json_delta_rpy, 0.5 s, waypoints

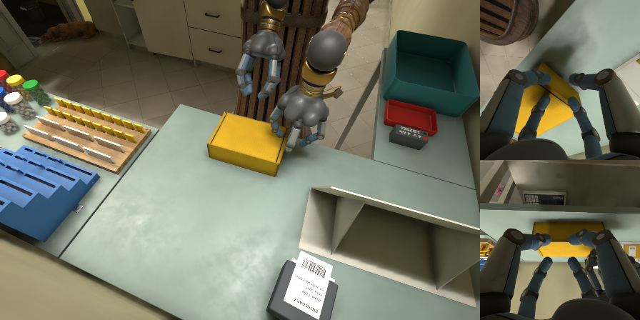R 415 -76 934, 56 -12 -82, 72 57 41, 54, tips 0 -37 178, 36 0 179, 0 36 179, -37 0 179. L 566 49 891, 4 -9 -100, 21 97 -8, 52, tips 0 37 179, 37 0 179, 8 -35 178, -36 0 179. Base. Camera 1066 -52 1463, -57 -6 -82, -12 99 1

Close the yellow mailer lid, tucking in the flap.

{"right": {"position": {"x": -0.6, "y": -0.9, "z": 0.5}, "rotation": {"roll": -0.2, "pitch": 0.3, "yaw": 0.1}, "index": {"index_x": 0.1, "index_y": 0.4, "index_z": -0.4}, "middle": {"middle_x": -0.5, "middle_y": 0.6, "middle_z": -0.1}, "ring": {"ring_x": -0.5, "ring_y": -0.2, "ring_z": -0.1}}, "left": {"position": {"x": 0.0, "y": 0.4, "z": -4.1}, "rotation": {"roll": 5.0, "pitch": 2.0, "yaw": -0.3}, "thumb": {"thumb_x": 0.0, "thumb_y": 0.4, "thumb_z": -0.1}, "index": {"index_x": -0.4, "index_y": -0.2, "index_z": -0.3}, "middle": {"middle_x": -3.8, "middle_y": -1.7, "middle_z": 1.0}, "ring": {"ring_x": 0.2, "ring_y": 0.0, "ring_z": 0.0}}, "base": {"forward": 0.0, "left": 0.1, "turn_left": 0.0}}
